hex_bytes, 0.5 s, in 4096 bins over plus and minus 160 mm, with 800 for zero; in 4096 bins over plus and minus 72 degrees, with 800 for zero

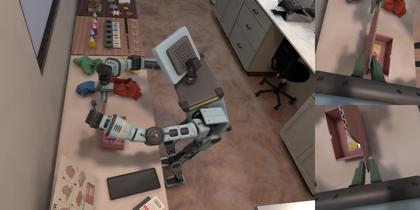R -181 1202 1042, 2 93 -38, -100 2 -2, 12. L -177 1140 842, 0 82 57, 100 -2 3, 16. Base. Camera 1382, 10 75 65, 99 -13 0

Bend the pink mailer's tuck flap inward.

7FD80482E805801801FF77EB85985393F7F28D1FF9800800800
